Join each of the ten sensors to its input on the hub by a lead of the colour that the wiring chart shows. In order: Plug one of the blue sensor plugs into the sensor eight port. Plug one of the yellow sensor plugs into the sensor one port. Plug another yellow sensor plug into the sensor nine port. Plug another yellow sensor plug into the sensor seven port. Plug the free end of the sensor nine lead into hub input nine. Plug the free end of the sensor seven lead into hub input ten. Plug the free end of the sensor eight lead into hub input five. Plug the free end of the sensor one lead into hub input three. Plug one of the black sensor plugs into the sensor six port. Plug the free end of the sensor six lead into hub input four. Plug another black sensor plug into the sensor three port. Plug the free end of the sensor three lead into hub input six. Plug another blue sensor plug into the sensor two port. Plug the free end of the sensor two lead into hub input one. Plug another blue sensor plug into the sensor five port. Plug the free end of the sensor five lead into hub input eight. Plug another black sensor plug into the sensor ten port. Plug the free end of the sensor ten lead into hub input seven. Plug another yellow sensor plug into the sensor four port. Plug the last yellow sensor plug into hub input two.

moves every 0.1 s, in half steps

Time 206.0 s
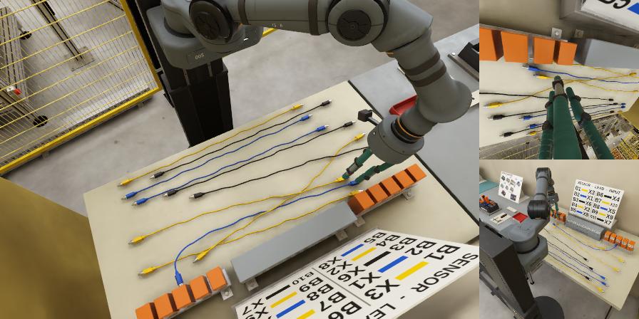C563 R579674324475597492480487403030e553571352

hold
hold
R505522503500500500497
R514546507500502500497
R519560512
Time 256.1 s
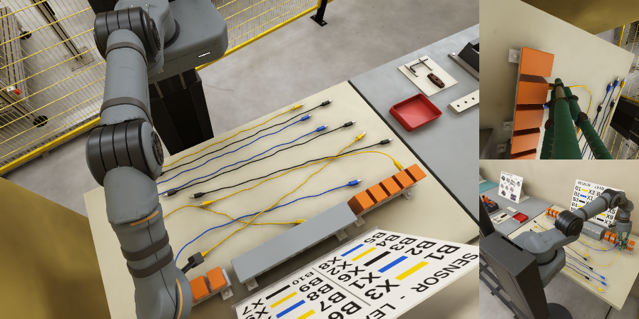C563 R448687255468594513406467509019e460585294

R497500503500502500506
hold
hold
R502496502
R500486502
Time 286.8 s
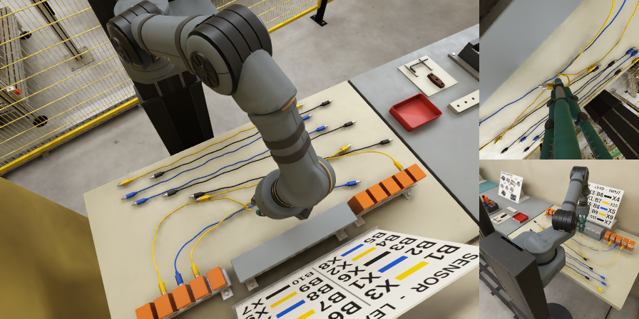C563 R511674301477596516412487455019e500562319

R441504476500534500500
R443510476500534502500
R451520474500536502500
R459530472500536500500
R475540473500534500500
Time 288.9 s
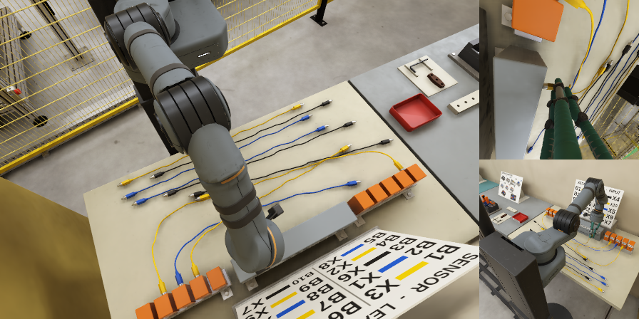C563 R500687284488596524401487505019e486576304

R510500479
R511500477
R513500475
R511500477
R510500479
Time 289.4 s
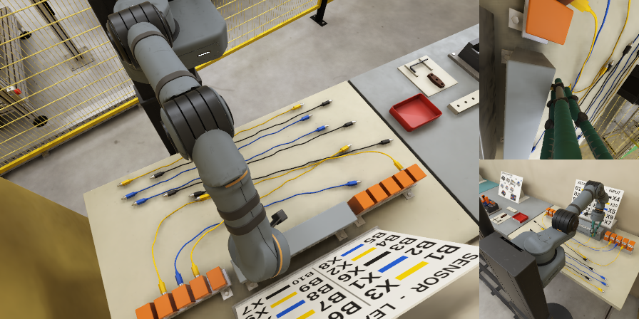C563 R502687282487596526401486505019e487580303

R503500495
R498500502
R497500505
hold
hold
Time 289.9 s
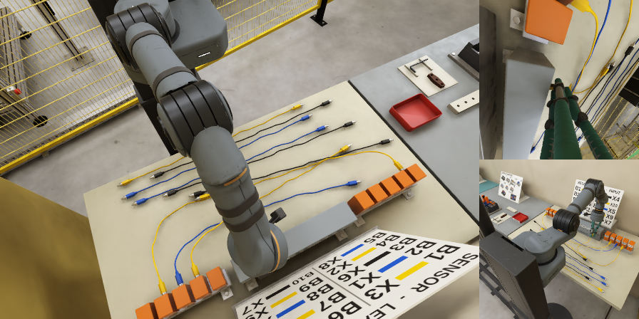C563 R502687282488597523401487505019e486577304

hold
hold
hold
hold
hold
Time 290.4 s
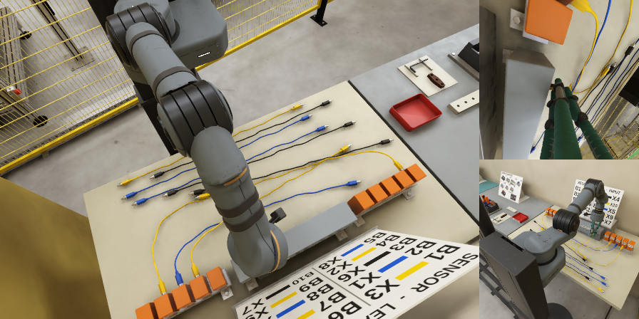C563 R502687282488597523401487505019e486577304

hold
hold
hold
hold
hold
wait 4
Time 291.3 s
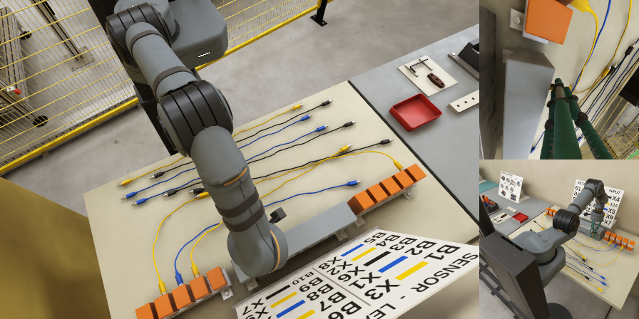C563 R502687282488597523401487505019e486577304

R497500505500500500510
R497500505500500500506
hold
hold
R502496500
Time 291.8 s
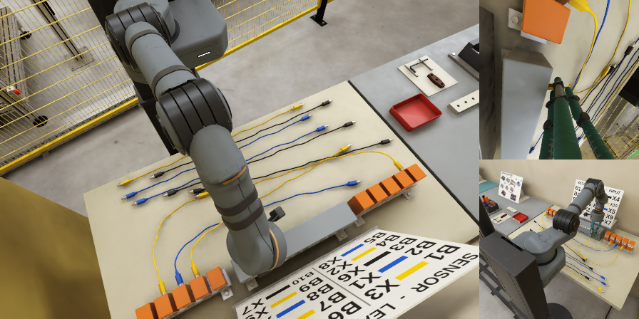C563 R501687282488597523401487505025e486577304

R500484502
R497472505502496500500
R492460512500488500500
R489454523500478502505
R489460535500468502500
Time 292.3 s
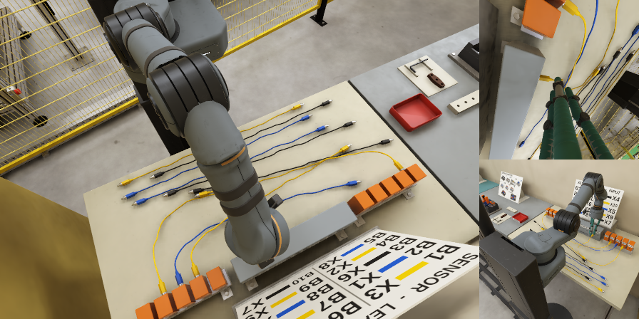C563 R500677286486597521401487493026e486568306

R495470542502464500500
R510482547502464500500
R525490546500464502500
R535494545500464502500
R539496545500464502500
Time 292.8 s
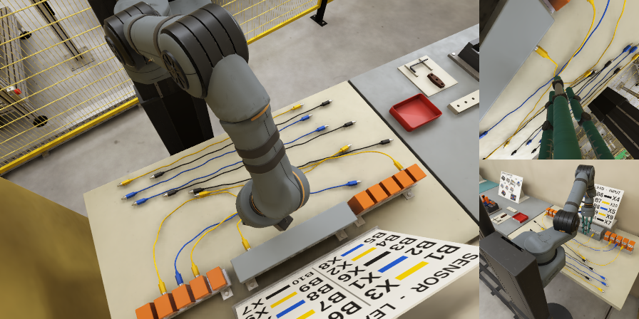C563 R505673298479597515409487460030e492559315

R536498543500462502500
R538500541502462500500
R540500540502464500500
R539500538500464500500
R542502540500464500500
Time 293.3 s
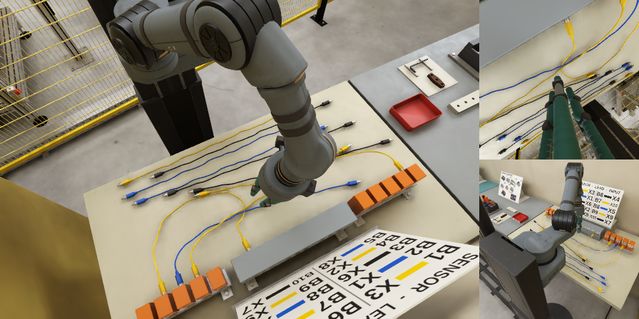C563 R515673309475597507429487431030e502556326

R540502540500464500500
R539500538500464500500
R541500538500464500500
R542502540500464500500
R542502540500464500500
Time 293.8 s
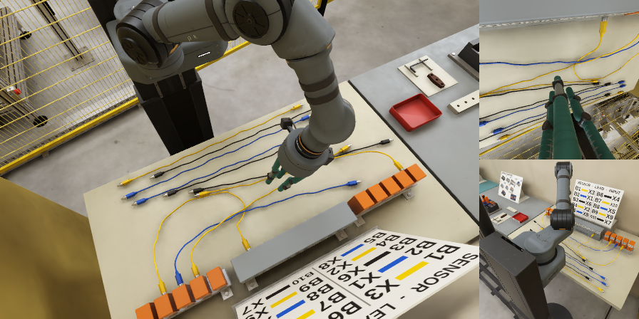C563 R526674320474597498457487411030e512556337

R541500538500464500500
R541500538500464500500
R541500538500464500500
R541500538500464500500
R541500536500464500500
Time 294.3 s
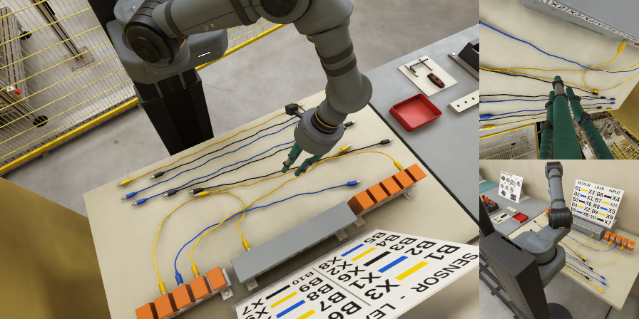C563 R538674330476596489490487401030e520556348

R536500533500464500500
R528500526502470500500
R518500518502480500500
R510500508500490500500
hold
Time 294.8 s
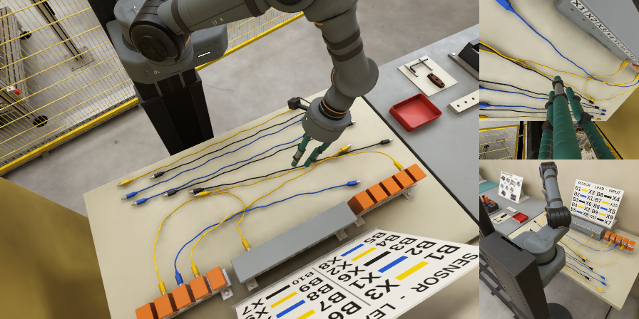C563 R543674336478596485510487401030e523556354

hold
hold
B500506500
B500519500
B500534500
B500547500
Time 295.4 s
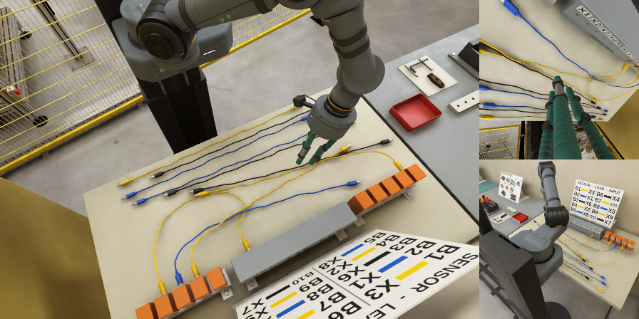C563 R549674338479597485510487401030e530556358

B500554501
B500555501
B500550500
B500540500
B500526500
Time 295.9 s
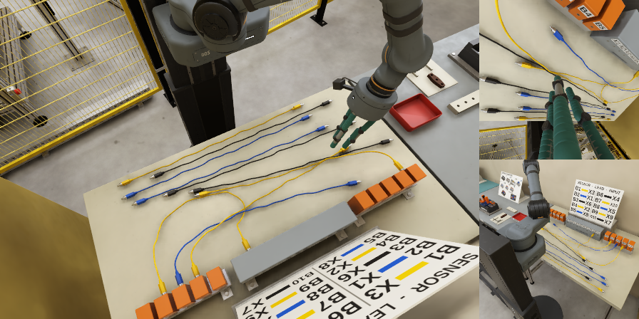C563 R575674351478596485510487401030e555556370

B500511500
hold
hold
hold
hold
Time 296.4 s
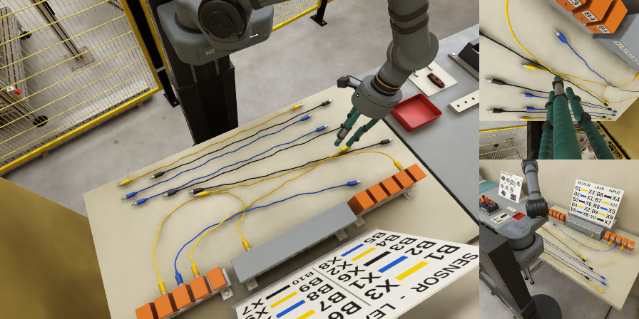C563 R576674352479597485510487401030e557556371

hold
hold
hold
R507522505500502500500
R515546513500504500500
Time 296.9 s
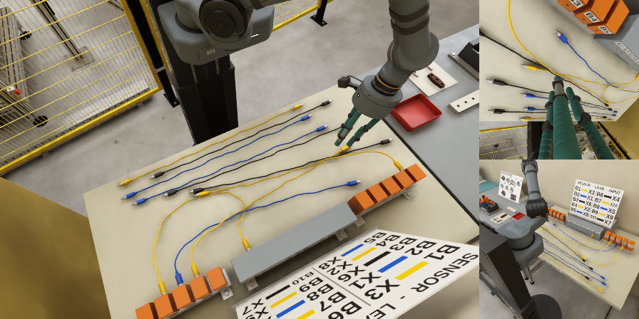C563 R577676353479597485509487401030e558558371

R520560516500504500500
R522564516500506498500
R520566516500506498500
R520564516500506498500
R515556511500506498500
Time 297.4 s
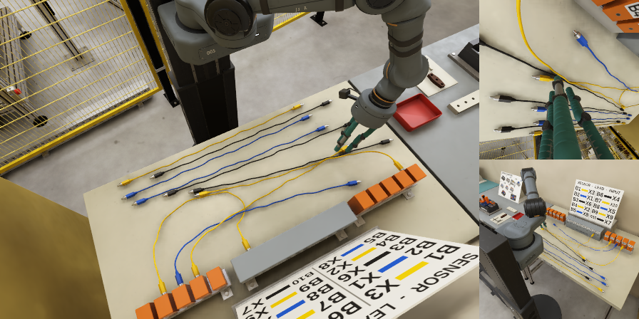C563 R583693357477596486504487401030e567573373

R510544508
R507528503
R504516501
R502508502
hold
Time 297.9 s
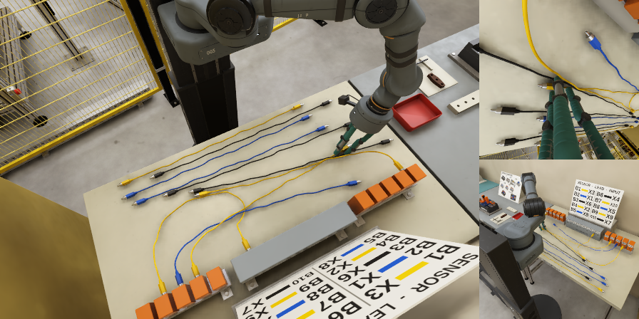C563 R585700358478597486502486401030e569579374

hold
R498502500502500500480
hold
hold
R500502500500500502500
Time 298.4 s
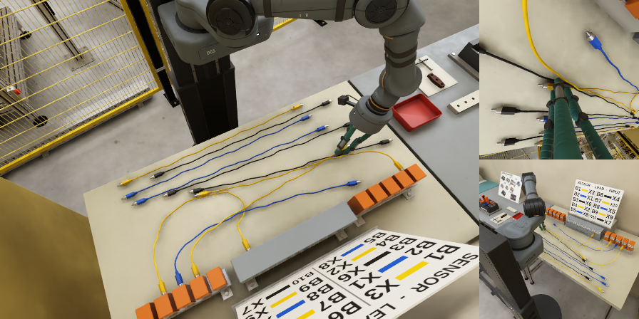C563 R584700358479597487502487401020e569579374

R500502500
hold
hold
hold
hold
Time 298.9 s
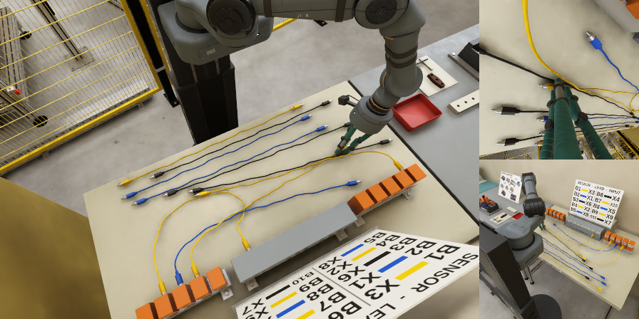C563 R585700358478597487502487401019e569579374

hold
hold
hold
hold
hold
R498482500
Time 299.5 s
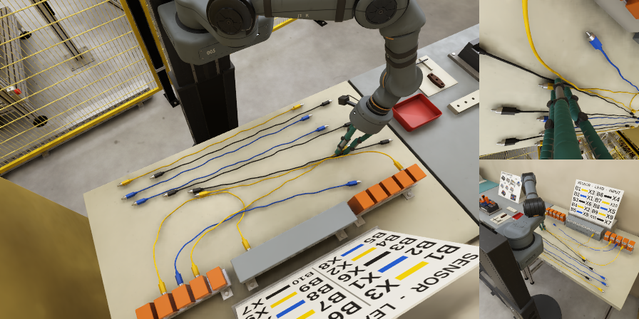C563 R584700358478597487502487401019e569579374

R498458500500502500500
R491434496500510500500
R479422488500520502500
R462422476500530502500
R445432463500534502500
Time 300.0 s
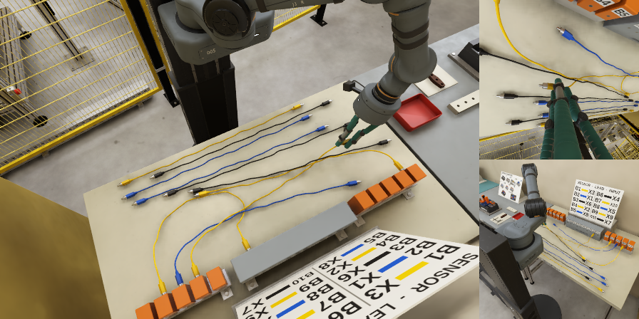C563 R579681354477597490485487402019e563565371

R427452451500536502500
R416472445500536502500
R413484442500536502500
R415490439500536502500
R413492442500536502500
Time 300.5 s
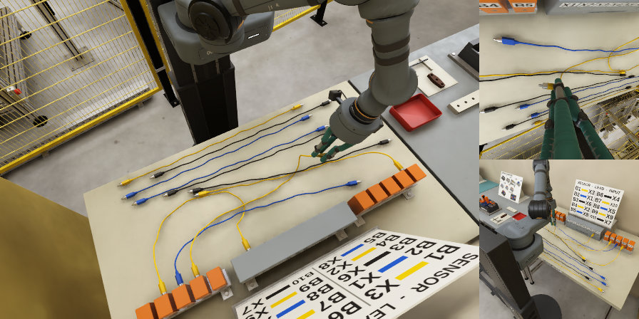C563 R556675339474597499454487412019e547555356

R413494442500534502500
R413496442498534502500
R413498442498536502500
R415500441498536502500
R415500441500534502500
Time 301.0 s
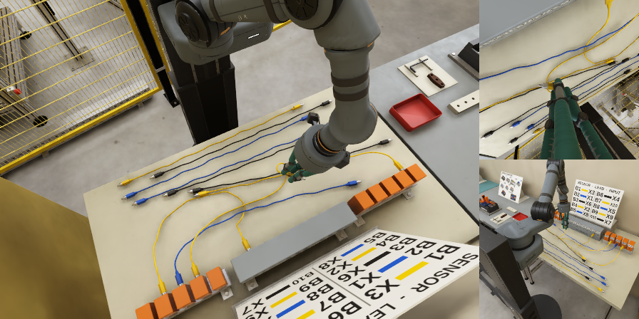C563 R533674323474596508428486433019e530553340

R415500441500534500500
R415500441498534500500
R415502441498534500500
R415504441498534500500
R417504439500534502500
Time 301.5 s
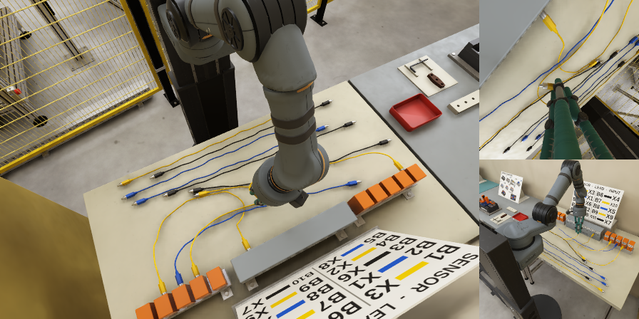C563 R510675307478596516409486460019e510555327

R417506439500534502500
R419510438498536500500
R423516439496536501500
R440530444498534500500
R462544451498532500500
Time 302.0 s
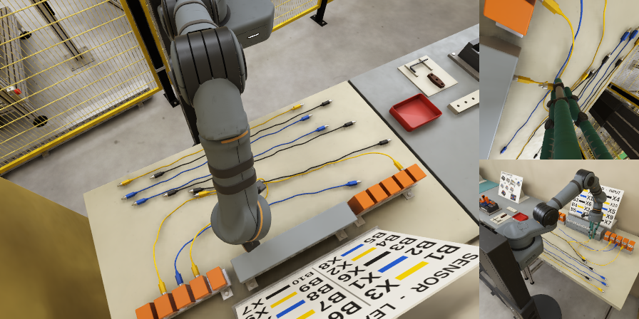C563 R490680291484596523401486492019e493565315

R486546464498528502500
R501538475498522500500
R506520488496512501500
R503506497
hold
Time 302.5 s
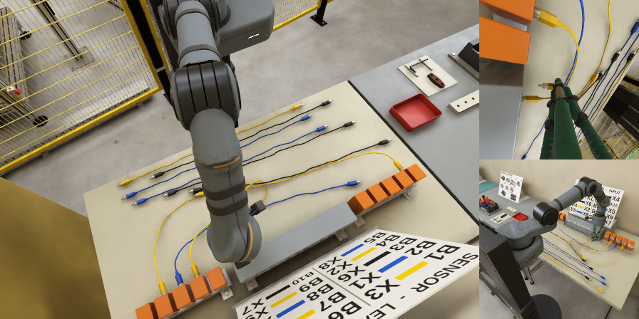C563 R490687286486596523401485506019e490575311

R502500500
hold
hold
hold
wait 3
R509500484500500498500
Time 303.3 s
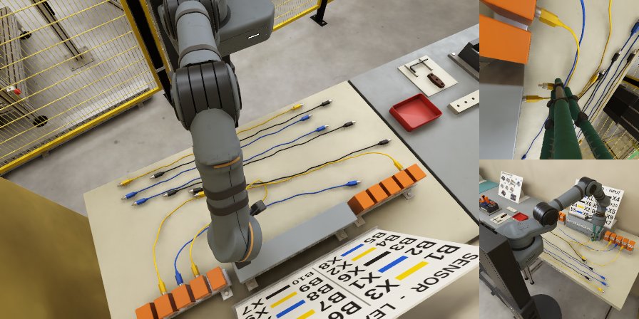C563 R490687286486596523401485506019e490575311

R516498470
R516500470498498498500
R511502475
R509500477
R510500481500500500500
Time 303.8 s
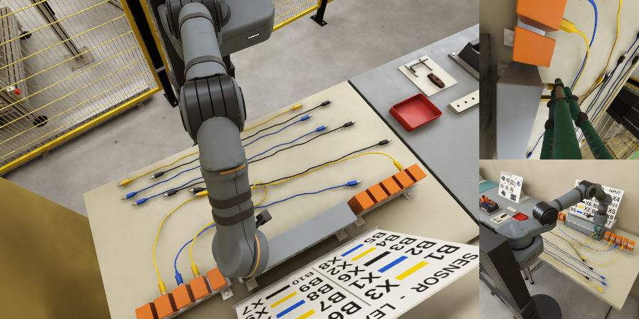C563 R493687280487597523401486505019e492582310

R512500479
R515500474
hold
hold
R503500493
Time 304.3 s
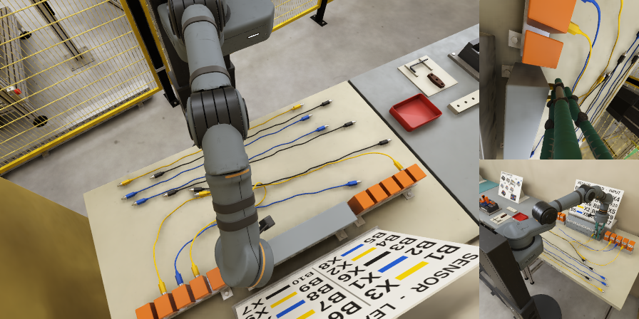C563 R494687278487596524401485505019e493587310

R497500503
R497500505
hold
hold
R497498505502500500510
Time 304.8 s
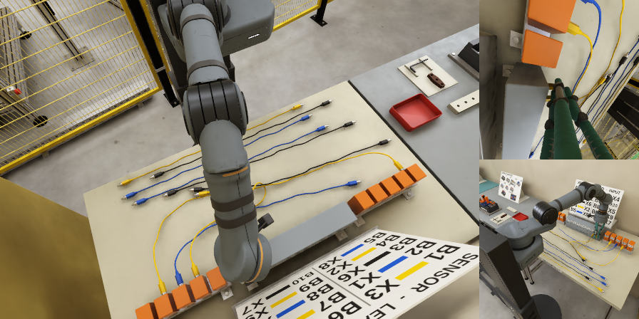C563 R494687278488597522401486505019e493583310

R497498505502500500506
hold
hold
hold
R498484502
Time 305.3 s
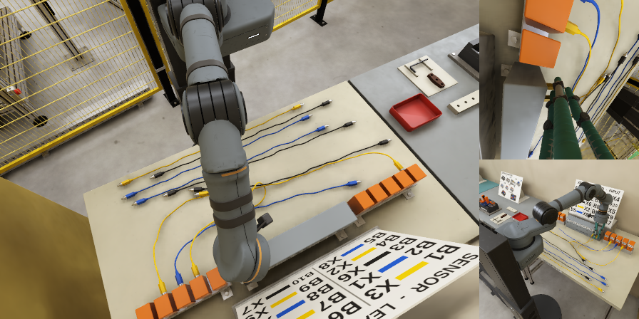C563 R494686279488597523401486505025e492583310

R497462507
R495448526500492500500
R497444550500480500505
R524458562500470500500
R559478561502466502500
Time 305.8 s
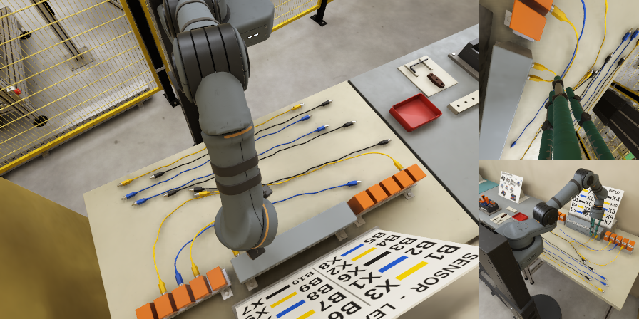C563 R496674289485597519402487489030e494564316

R584492555502462502500
R589498550502462502500e567484534
R587500548502462502500
R584500547502462500500
R588500544502462500500
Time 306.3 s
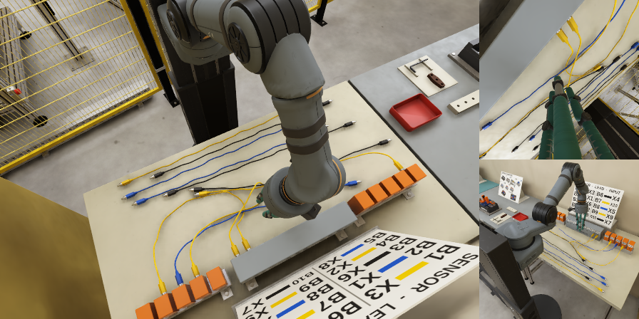C563 R520673302478597513412486454030e513559325

R592502543502462500500
R592504543502462500500
R587504542500462500500
R587506542500462500500
R589508542502462500500
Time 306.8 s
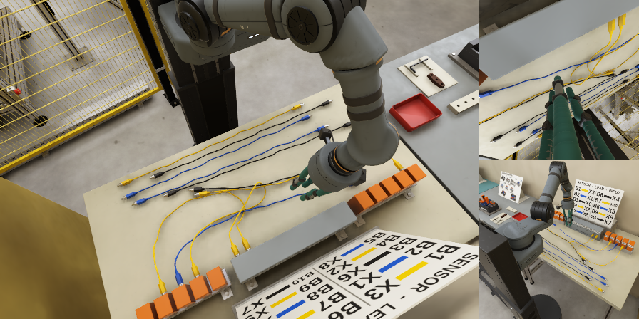C563 R544675314474596505435486426030e532560336

R589514542502464500500
R587520540500464498500
R580528537500462498500
R569538532500462498500
R552542523500468498500
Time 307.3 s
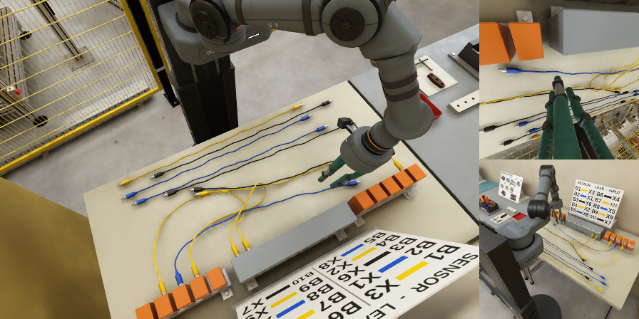C563 R566682324474596496464487408030e549567347

R538538516500474500500
R522524507500484500500
hold
hold
hold
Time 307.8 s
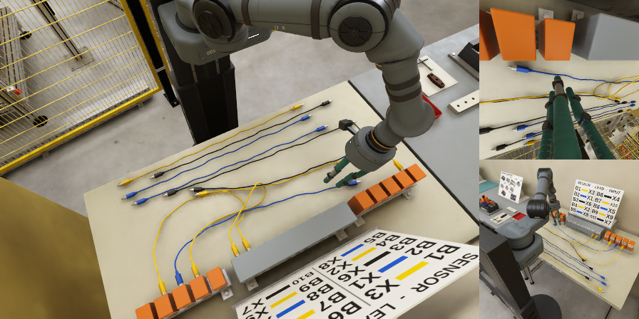C563 R569687325474596494473487405030e553572350

hold
hold
R523512503
R546526506500502498500
R561536507
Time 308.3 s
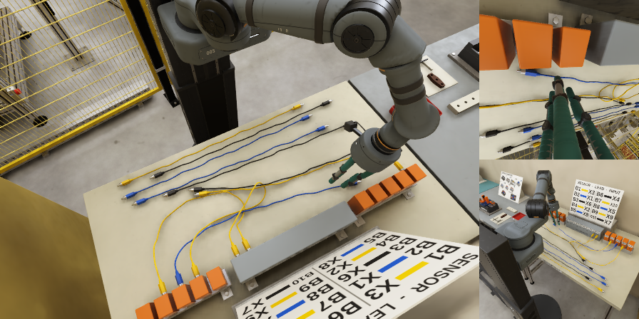C563 R576690326475597494472487405030e556576351

R563540506500502500500
R546540506
R527538502500500498500
R514530499
R506518499
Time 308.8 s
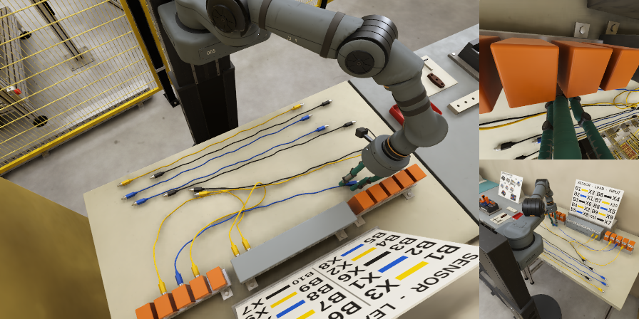C563 R585700327474597495471487405030e563591353

R503508497
hold
R500500500
R500500502500500500480
hold
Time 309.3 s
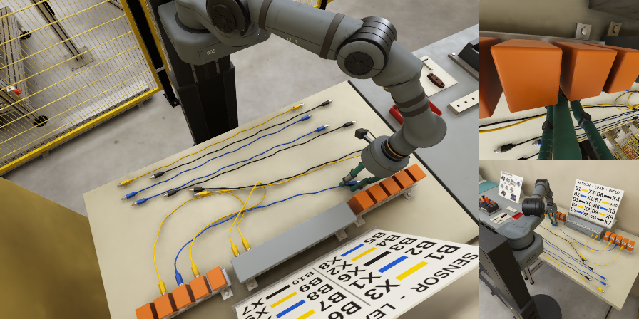C563 R585700327475597495472487405028e563592353

R500500500
hold
hold
hold
hold
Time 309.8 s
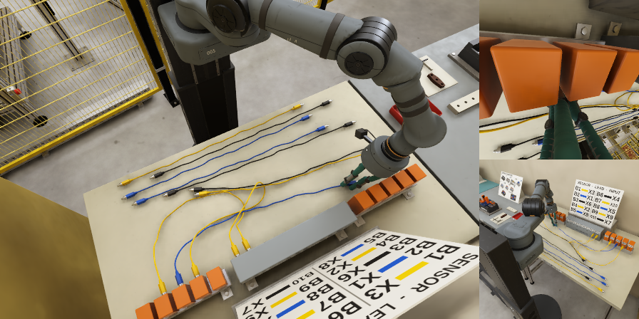C563 R585700327475597495472487405019e563592353

hold
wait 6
R498484502
R495466507500502500500
R490448508500512500500
R483436508500522500500
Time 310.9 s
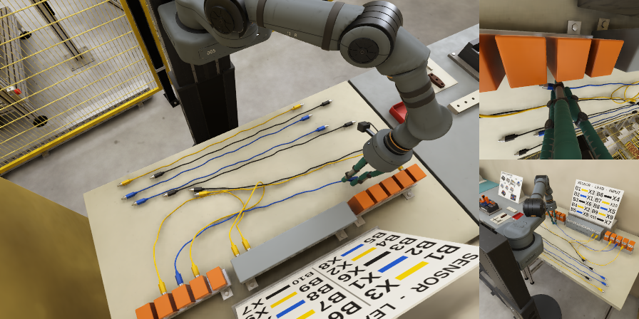C563 R584692329475597495466487407019e562585353

R472430504502530500500
R459432499502534502500
R443442492502536502500
R433456484502538502500
R425470478502538502500
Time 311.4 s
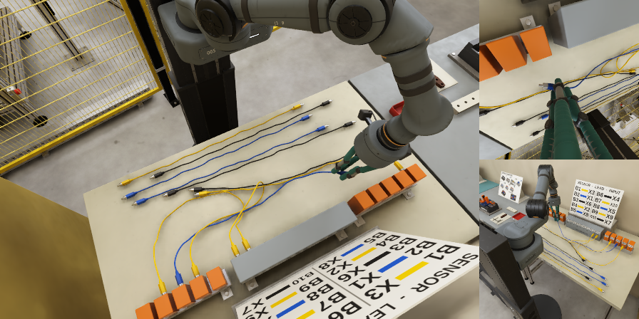C563 R570677327476597504438488423019e552567348

R423482474501536504500
R422490472500536502500
R422494472500536502500e438484463
R420496471502536502500
R422500470502536500500
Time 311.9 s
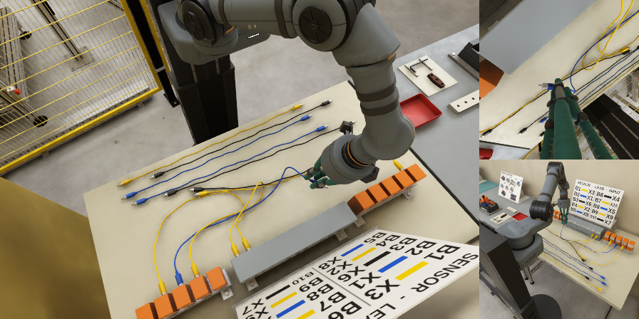C563 R549674319478597513415487448019e536561338

R423504468500536500500
R426506470500536502500
R427512467500536502500
R431522464500536500500
R451538466500536500500
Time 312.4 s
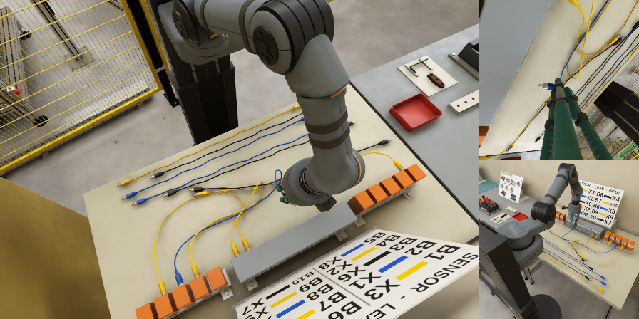C563 R529678310483596520403487480019e520562327

R477548470500534500500
R495544477498530500500
R504532483498522500500
R504516491498512500500
R501504496
